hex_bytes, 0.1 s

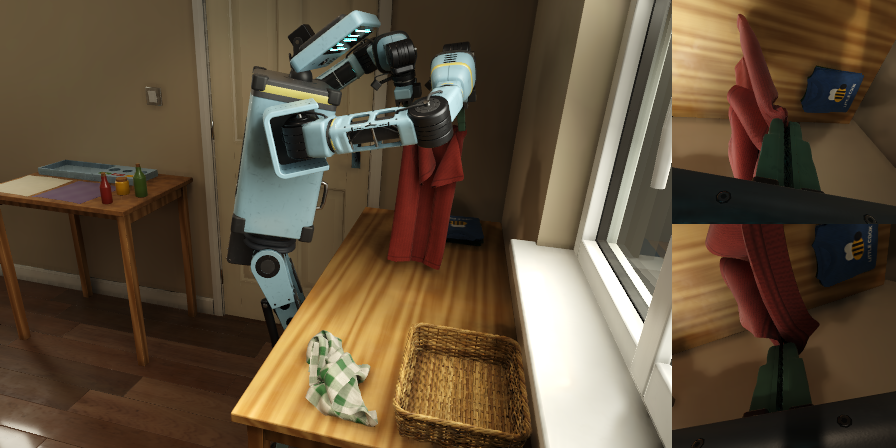R 383 247 1450, 23 95 19, 24 -25 94, 2. L 234 245 1501, 24 95 20, 26 -26 93, 3. Base. Camera 1508, 1 37 93, 100 -3 0

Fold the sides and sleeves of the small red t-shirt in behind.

800800800800800800FFF800800800800800800FFF79C7297FE
